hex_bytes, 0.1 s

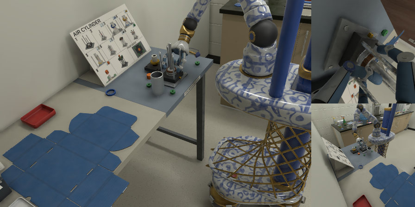R 18 716 1181, -41 63 -66, -34 -78 -53, 59, tips 0 28 103, 36 21 146, -36 21 146. Base. Camera 1580, -6 61 79, 100 10 0

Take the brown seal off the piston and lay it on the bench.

800800800800800800A828008008007F47EE80180C7F9801800800800
